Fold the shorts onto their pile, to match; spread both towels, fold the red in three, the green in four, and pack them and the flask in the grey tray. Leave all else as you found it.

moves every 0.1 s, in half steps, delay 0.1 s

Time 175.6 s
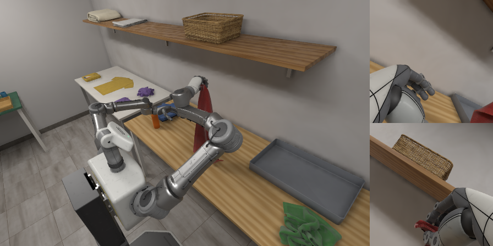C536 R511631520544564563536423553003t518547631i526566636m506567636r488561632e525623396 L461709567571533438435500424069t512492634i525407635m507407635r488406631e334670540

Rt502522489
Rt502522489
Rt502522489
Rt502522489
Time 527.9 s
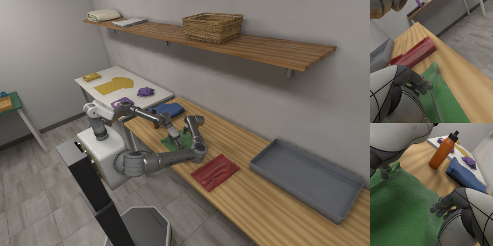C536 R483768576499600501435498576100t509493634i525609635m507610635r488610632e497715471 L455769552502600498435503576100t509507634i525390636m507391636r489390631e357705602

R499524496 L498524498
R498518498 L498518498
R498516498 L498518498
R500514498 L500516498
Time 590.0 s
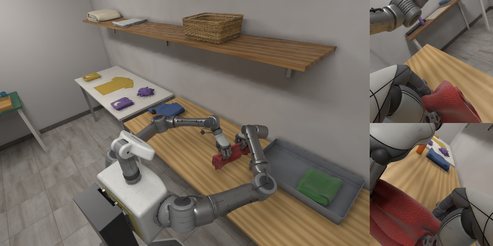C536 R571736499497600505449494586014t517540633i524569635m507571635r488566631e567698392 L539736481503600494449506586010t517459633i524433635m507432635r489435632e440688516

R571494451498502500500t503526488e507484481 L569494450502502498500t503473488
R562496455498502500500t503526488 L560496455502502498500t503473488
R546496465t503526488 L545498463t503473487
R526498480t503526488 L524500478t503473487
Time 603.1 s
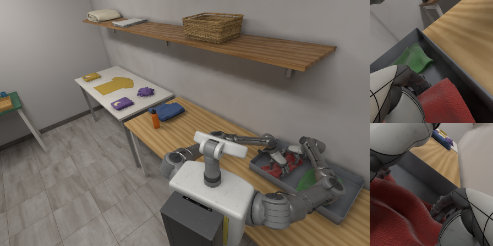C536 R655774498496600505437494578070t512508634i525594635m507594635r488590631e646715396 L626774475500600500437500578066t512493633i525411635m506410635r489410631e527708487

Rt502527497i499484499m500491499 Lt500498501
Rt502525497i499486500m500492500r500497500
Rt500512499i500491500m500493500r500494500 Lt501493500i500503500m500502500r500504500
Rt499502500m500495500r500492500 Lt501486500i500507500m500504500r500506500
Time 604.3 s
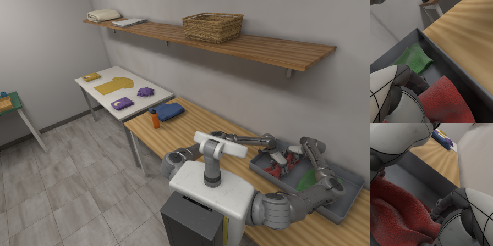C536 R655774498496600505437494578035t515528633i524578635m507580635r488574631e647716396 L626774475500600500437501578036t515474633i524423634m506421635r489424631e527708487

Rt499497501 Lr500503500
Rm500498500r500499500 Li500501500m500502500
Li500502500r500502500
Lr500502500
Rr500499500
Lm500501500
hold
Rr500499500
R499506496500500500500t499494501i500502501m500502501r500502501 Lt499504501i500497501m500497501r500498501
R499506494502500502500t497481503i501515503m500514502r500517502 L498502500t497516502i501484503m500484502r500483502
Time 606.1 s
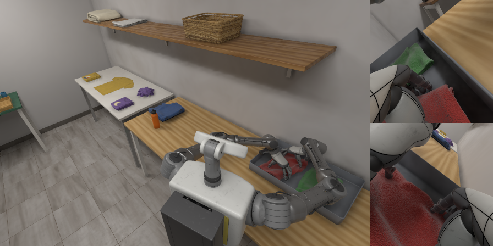C536 R656774497496600505437494578104t508480629i524609636m506618634r488613631e647716395 L628775473500600500437500578103t508518630i525389635m506387635r489387632e528709486

R501502492500500500500t500503501m500496501 L499498496t500497501
R501502492498500500500t501507503i501505499m500498500 L499498494t501495502
Rt501509504i501506498m500498500 L501498494t501493503
R501500494t501510504 L501498494t501491503
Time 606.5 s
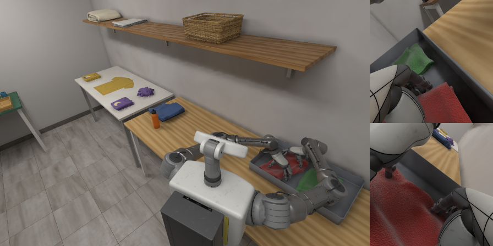C536 R657774496497600504437495578104t508483630i525611635m506614635r488613631e647716394 L628775472500600500437500578103t508516631i525389635m506387635r489387632e529709486

R501502494t501511503 L501498496t501491503
R501502494t502511503i500499500 L501498494t501491502
R499502494500500500500t501510503i500498501 Lt501492502
R499504494t501510503 L501500494
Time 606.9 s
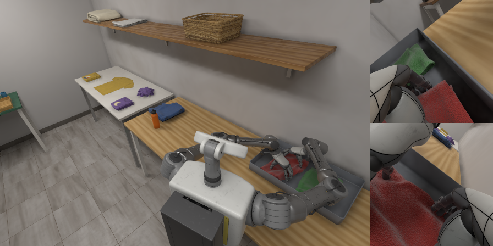C536 R658774495497600504437495578104t509489632i525614634m507613635r488613631e647715394 L629775472500600500437500578103t509508633i525389635m506387635r489387632e530709485

R501504494t501509502m500499500e499496504 Lt500497500
R501504494 L501500494t500499500
R501504494 L501500494
R499504494m500499500 L501500494
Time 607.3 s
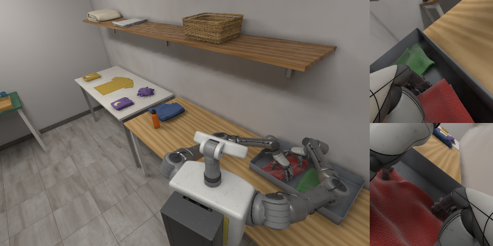C536 R658774494498600503437496578103t509493634i525613635m507613635r488613631e648714393 L629775471500600500437500578103t509507633i525389635m506387635r489387632e530709484

R499504494 L501500496
R499506494t500503500 L501500496
R499506494500500500500t500501500 L501500494
R501506492t500499499 L501500494
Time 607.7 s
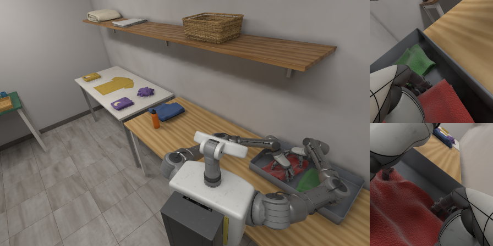C536 R659774493498600503437496578101t510495634i525613635m507612635r488613631e648714393 L630775470500600500437500578103t509508633i525389635m506387635r489387632e531709484

R501504492500502502500
hold
R499504496t500499500m500500501
hold
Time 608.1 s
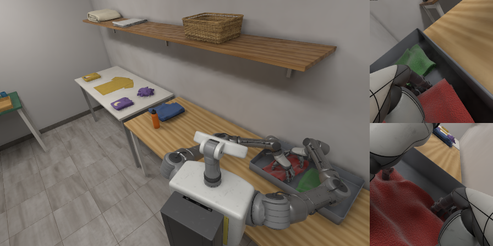C536 R659774493498600503437497578102t509495633i525613635m507613636r488613631e649714392 L631775470500600500437500578103t509509633i525389635m506387635r489387632e532709483

hold
hold
Rm500500499
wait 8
Rm499500501
hold
hold
hold
hold
hold
Rm501500500
hold
Rm501500499
hold
hold
hold
hold
hold
hold
hold
Rm499499501
hold
hold
hold
hold
hold
hold
Rm501500500
hold
hold
hold
hold
Rm500500499
hold
hold
hold
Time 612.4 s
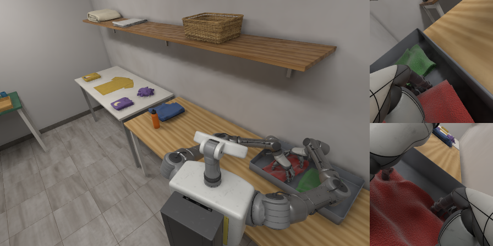C536 R659774493498600503438497578102t509494633i525613635m506613636r488613631e649714392 L631775470500600500437500578103t509509633i525389635m506387635r489387632e532709483

hold
hold
Rm500499501
hold
Rm499499501
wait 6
Rm501500500
hold
hold
R498494498500500500500 L496488499
R498480498 L496474499e501484504
R496462497498500500500 L496456499e503474509
R496446497498500498500 L496444499t500502500e498470510
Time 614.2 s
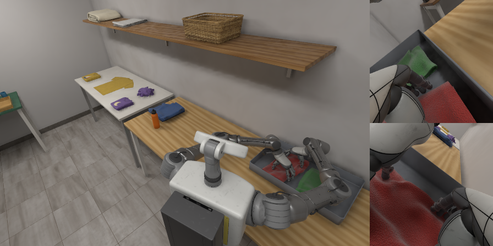C536 R659772493498600502437497578102t509494633i525613635m507613636r488613631e649713392 L631772470500600500437500578102t509506633i525389635m506387635r489387632e531707484

R494440499496500497500t500497500 L494440499t499504500e498470510
R492440501496500497500t499496500 L492438499502500500500
R491438503496500497500 L490440498502500502500
R489440502 L488440500502500502500
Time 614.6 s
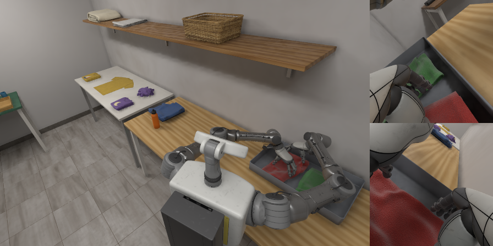C536 R659760493500600500437500578104t509491633i525613635m507613636r488613631e651708392 L630760470500600501437500578103t509510633i525389635m506387635r489387632e530700488

R487440504498500498500 L484442499502500502500
R485440506496500497500 L482442501504500503500
R485440506496500497500 L481442503504500503500
R483442507496500497500 L479444503504500503500
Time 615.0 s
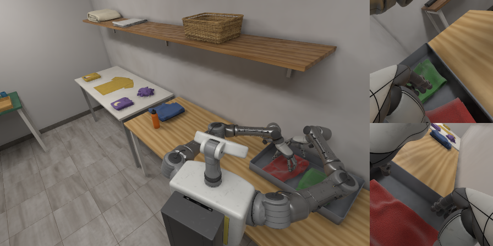C536 R657748494502600498437503578104t509490633i525613635m507613636r488613631e652702392 L627749470498600503437497578103t509510633i525389635m506387635r489387632e528694491

R485452506 L482452501502500502500e497466508
R487464504498500498500 L484466499e495476505
L490480500
R496492501
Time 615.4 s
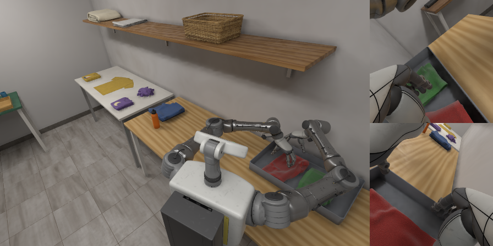C536 R655740495504600496438505578104t509490633i525613635m507613636r488613631e652697394 L624740471497600504437495578103t509510633i525389635m506387635r489387632e525687494

R496498499
hold
R497498495 L496498501
R497502483502500502500 L491500509
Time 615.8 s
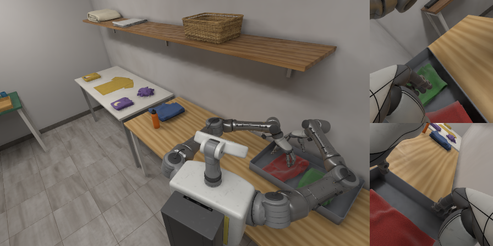C536 R655740495503600496438505578104t509490633i525613635m507613636r488613631e652697394 L624740471497600504437495578103t509510633i525389635m506387635r489387632e525687494

R499506469503498505500 L485502518498498498500
R500512449507498505500 L479506527497498495500
R500514435509498508500e521516431 L474506536495498495500
R502518427509498508500 L471508540495498495500
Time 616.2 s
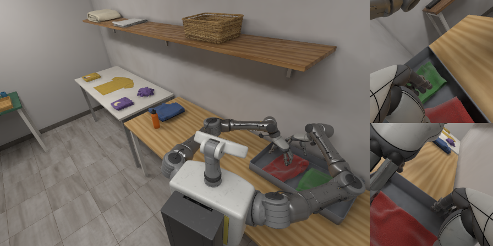C536 R655742488501600500437501577104t509490633i525613635m507613636r488613631e655699387 L622741475499600502437498577103t509510633i525389635m506387635r489387632e522688496

R502518425509498509500 L471508542495498495500
R502518427509500509500 L471508542493498495500
R501518429509500509500 L471508542493498495500
R502518427509498508500 L471508542495498495500
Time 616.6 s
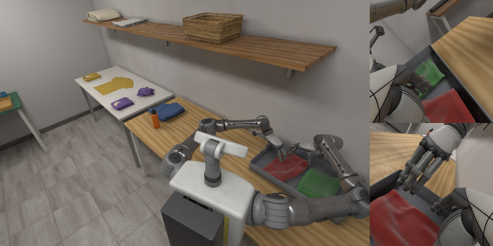C536 R655746473495600506436492577104t509490633i525613635m507613636r488613631e659702369 L617743483502600497435504576103t509510633i525389635m506387635r489387632e515692500

R501518429509498508500 L471508540495500495500
R501514441507498507500 L476506533496500497500
R499510457505498507500 L482504523496498497500
R497504479 L490500511
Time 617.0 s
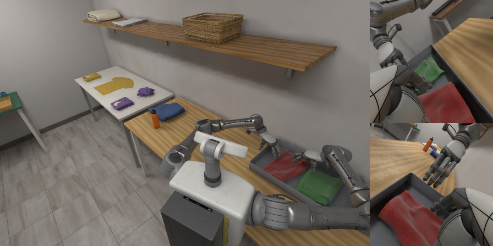C536 R656749461490599512436484575104t509490633i525613635m507613636r488613631e659704354 L612744491505600494435508576103t509510633i525389635m506387635r489387632e509696503

R497500493 L493500503
hold
hold
R497496493 L498498498r500501500
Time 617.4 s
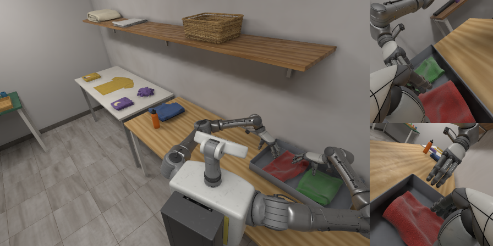C536 R656750459489598513436483575104t509490633i525613635m507613636r488613631e659705351 L611745492506600493435509575103t509510633i525389635m506387635r489387632e508696504

R498492486 L501498494t500494502i500502501m500502501r500504500e513490496
R498488477500502498500 L506500489t500499500i499500500m500502500r500501500e519494493
R497484471498502498500 L508500485502500502500t500497500i500503500m500505500r500503500
R491484466498502498500 L509504481t500498500i500503500r500503500
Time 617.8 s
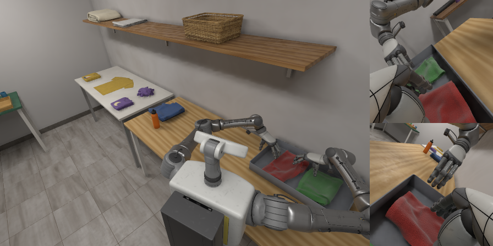C536 R656749456489599513436483575104t509490633i525613635m507613636r488613631e659703348 L613745490506600493435509575101t509507634i524390636m506389636r489389632e509695503

R487482466498502500500e501476470 L511504482502500500500t501496500i501504500m500505500r500504500
R481484465498502500500 L513508480502500500500m500501500r500504500
R479484466498502500500 L513508480t500491501i500504501m500502500r500505500
R473486467498502500500 L514508478502500500500t500499500i500500499r500500499
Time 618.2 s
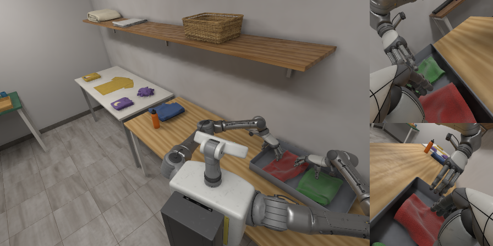C536 R654746449491599512437485576104t509490633i525613635m507613636r488613631e659698341 L616747487504600495435507575092t510503634i525394636m506394635r489394632e512695501

R471486467498504498500 L516508476502500500500t500498500i500503500m500505500r500502500
R465486468496508497500 L518512475502500500500t500498499i500502499m500505500r500504500
R461486467494512497500 L519514473502500500500i500505500m500505500r500506500
R455486464494516497500 L519520471502500500500t501496500i500504500m500505500r500505500
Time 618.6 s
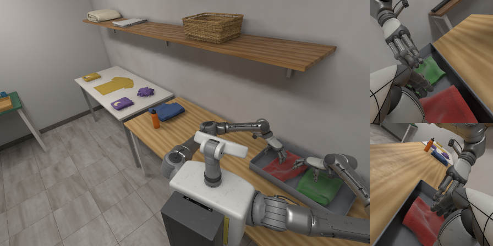C536 R648743442493599510441487579104t509490633i525613635m507613636r488613631e658693333 L620749482503600496435505576084t511499634i525398635m506398635r489398631e516696499

R450486461494518497500 L520524467502500500500t501496500i500505500m500505500r500505500
R444488457494518497500 L520528463502500500500t501496500i500505500m500505500r500504500
R445488455494518497500 L522528463502500500500t500492500m500501500r500504500
R451490462494514497500 L519526471t500499500i500501500m500501500r500501500e532510475
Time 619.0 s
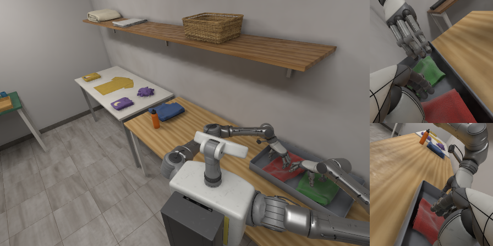C536 R638741434496600507451492587104t509490633i525613635m507613636r488613631e656683324 L625755475502600497435504576073t511494634i525404635m506404635r489404631e521699495

R462492472496510499500 L514520476t500497500i500502500m500501500r500501500e526506480
R478494486498506500500 L506510487t500501500m500502500r500501500
R491498494 L499502494500500500500
hold
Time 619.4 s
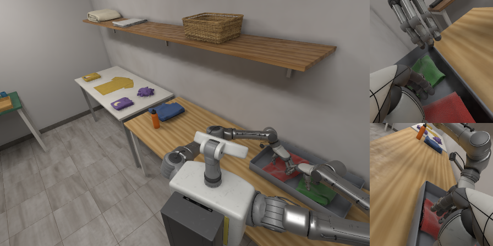C536 R632740429498600505457495590104t509490633i525613635m507613636r488613631e654676319 L628759471502600497435503576069t512491634i525406635m506405635r489405631e525700492

hold
L497502493500502500500
L500508486500504500500
L499516480500506500500
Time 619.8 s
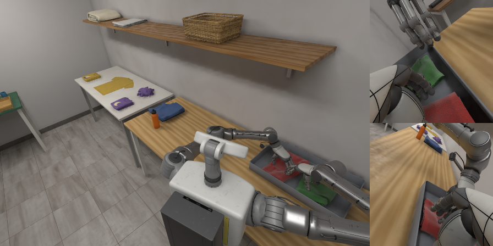C536 R632740429498600505457495590104t509490633i525613635m507613636r488613631e654676319 L627759471502600497435503576069t512492634i525406635m506406635r489406631e525700491

L500520476500508498500t500501500i500499500r500499500
L497524479500510498500
L497524483500510500500
L496522489500510500500
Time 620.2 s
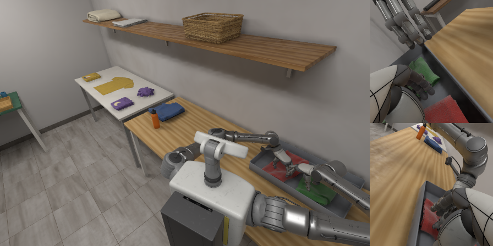C536 R632740429498600505457495590104t509490633i525613635m507613636r488613631e654676319 L628764467502600497440503580070t512492634i525406635m506406635r489405631e527703489

L495522491500508500500
L492524501500506500500
L491524505
L491518509
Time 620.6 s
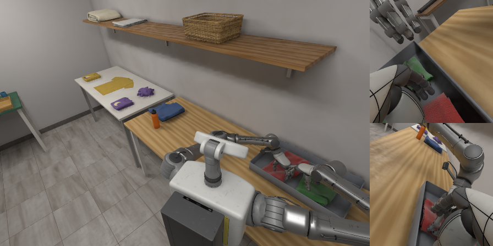C536 R632740429498600505457495590104t509490633i525613635m507613636r488613631e654676319 L627769466502600497445503583070t512492634i525406635m506406635r489405631e529707487

L491512509
L489510508502500500500
L487508508
L486506510502500500500
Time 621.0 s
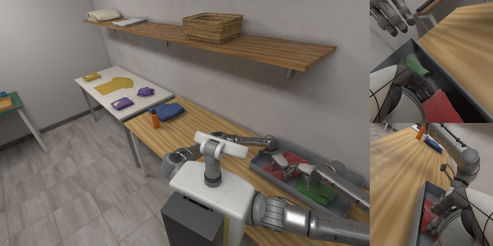C536 R632740429498600505457495590104t509490633i525613635m507613636r488613631e654676319 L626772468501600498445503583070t512492634i525406635m506406635r489405631e528709487

L488506510
L488506510
L488504510
L488504510t500501500m500499500
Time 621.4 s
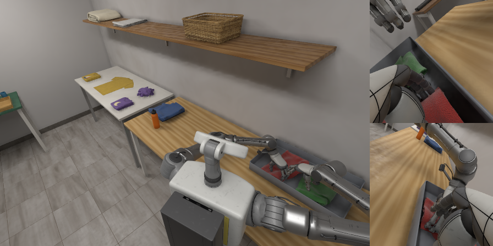C536 R632740429498600505457495590104t509490633i525613635m507613636r488613631e654676319 L624774470501600498445502583070t512492634i525405635m506406635r489405631e526710488

L488504510e500496502
L489506506
L491504505t500503500i500499500m501499500r499499500
L496504501t499507500i500495500m501496500r499495500
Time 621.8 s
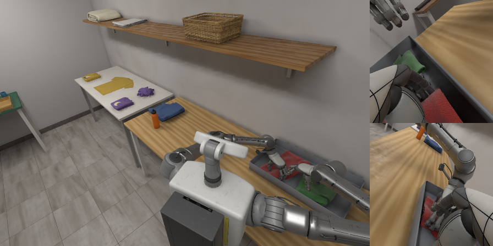C536 R632740429498600505457495590104t509490633i525613635m507613636r488613631e654676319 L622775472501600498445502583071t512492634i525405635m506404635r489405631e525709489

L498502498t498512500i500490500m501491500r499490500
L501502496t497517499i500486500m500487500r500486500
L501502496t497519497i500492500m500486499r500484499
L501502496t498518495i500493499m499491500r500490500
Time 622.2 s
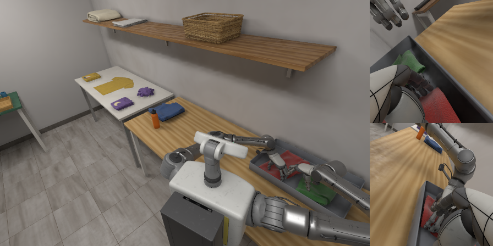C536 R632740429498600505457495590104t509490633i525613635m507613636r488613631e654676319 L623775471501600498445502583096t510505634i525392636m507393635r488392631e525709489

L501502494t498512495r500497500
L501500494500500500500t499506497
L501498494t500500499m500501500
L501498494t501496501
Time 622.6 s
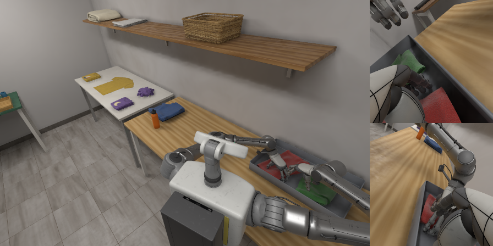C536 R632740429498600505457495590104t509490633i525613635m507613636r488613631e654676319 L623775471501600499445501583103t508519629i525388635m506386635r488386631e526709488

L501498494t501493503
L501498494t501490504
L501498494t501488504
L499498494t502488504
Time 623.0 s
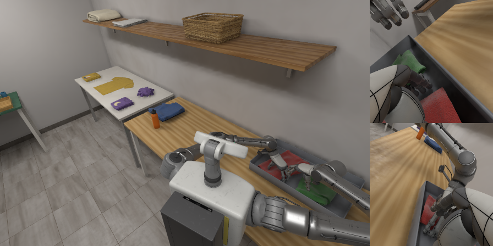C536 R632740429498600505457495590104t509490633i525613635m507613636r488613631e654676319 L624775470501600499445501583103t508513631i525388635m506387635r488386631e527709487

L499500494t501489503
L501500494t501493502
L501502494t501496501
L501502492t500498500
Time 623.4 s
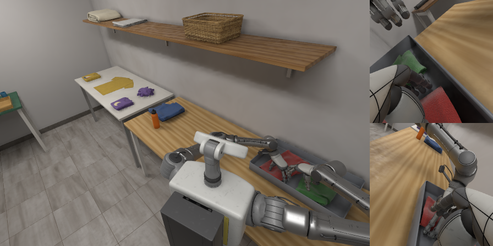C536 R632740429498600505457495590104t509490633i525613635m507613636r488613631e654676319 L625775469501600499445501583102t509506634i525388635m506387635r488386631e528709487

L501502492t500499500
L501500492
L501500492
hold
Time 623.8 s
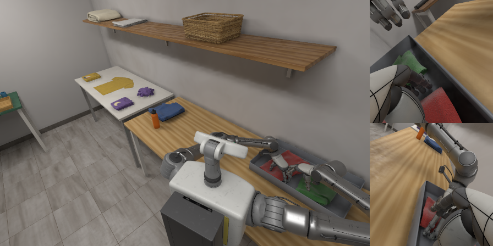C536 R632740429498600505457495590104t509490633i525613635m507613636r488613631e654676319 L626775468500600499444501583103t509508633i525388635m506387635r488386631e528709486

L499500494
L499500496
hold
hold
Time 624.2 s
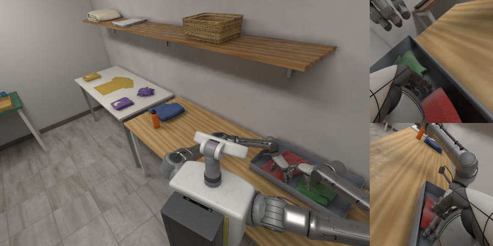C536 R632740429498600505457495590104t509490633i525613635m507613636r488613631e654676319 L626775467501600499445501583103t509509633i525388635m506387635r488386631e529709486

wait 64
L496488499
L494474501
L491456505498498500500
L489444508498496498500t500502500
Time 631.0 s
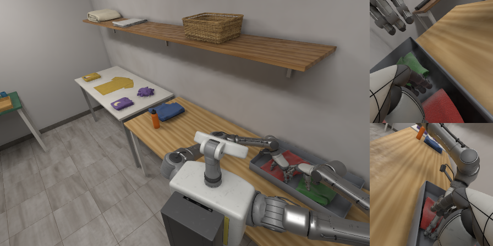C536 R632740429497600505457495590104t509490633i525613635m507613636r488613631e654676319 L626772467501600499444501583102t509506634i525388635m506387635r488386631e528708487

L486438514498494498500t499504499
L483442519498494500500e480466523
L480444525498492500500
L477448529498492500500t500501500
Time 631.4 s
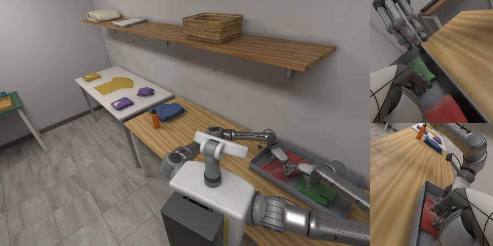C536 R632740429497600505457495590104t509490633i525613635m507613636r488613631e654676319 L623760471502600498441503581103t509510633i525388635m506387635r488386631e524702492

L477458527498494500500
L482468521498496500500
L488482512500498500500
hold
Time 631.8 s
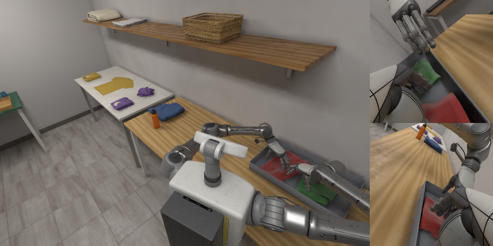C536 R632740429497600505457495590104t509490633i525613635m507613636r488613631e654676319 L620752476502600497438504578103t509510633i525388635m506387635r488386631e519698497

hold
hold
R500490512500506500500i500499500 L489486506500496500500
R504480527500514500500t500501501i500498501m500498500r500499500 L477472517500494500500
R505470543500522498500t500505501i500498501m500499500 L461456528500490498500
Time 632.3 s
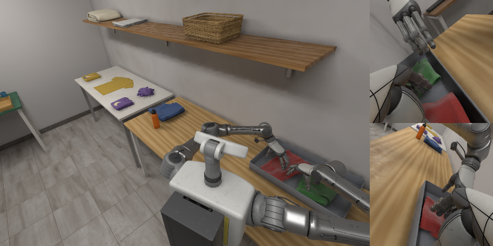C536 R633739430497600505458495591104t509490633i525612635m507613636r488613631e654677319 L619752476502600497437503578103t509510633i525388635m506387635r488386631e518697498

R507462556498528498500t500502501r500498500 L452448535500488500500
R509460560498530498500i500498501 L445444538500486500500e444468533
R506462562500530500500t499506502i500495501m500498500r500498500 L445446538498486500500e442466531
R505468559500530500500t500499500i500501500 L445450540498488500500
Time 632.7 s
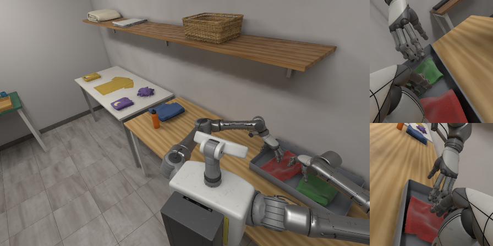C536 R635733440499600504475496597101t509493634i525609636m507611636r488611631e657683327 L611742483503600498431503572103t509510633i525388635m506387635r488386631e507692505

R503470559500530498500t500503501i499500500r500497500 L443456539500488500500
R501474559500528498500t499512502i499495501m500496500 L441462541500488502500
R496478560500524498500t500498499i500498499m500498500r500497500 L439466541500486502500
R496480560498520498500t500498499m500497500 L440466543500486502500
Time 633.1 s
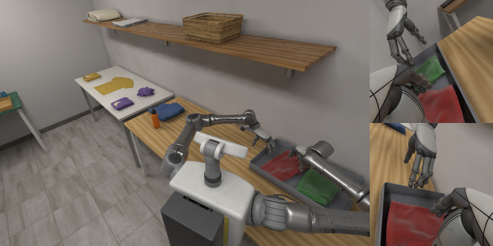C536 R636727453499600503496497600094t510498635i524607636m507609635r488608631e660690341 L600733491503600498425504566103t509510633i525388635m506387635r488386631e493687510

R494480560498518500500t499499500i500502500r500498500 L440468543500488502500
R494480560500518500500t500497499i500501500 L438468543500488502500e444478511
R492482560500518498500t500501499i500497500m500497500r500498500 L436470542500488502500e442478509
R490482559500518498500i500498499 L434470542502488500500e442478509
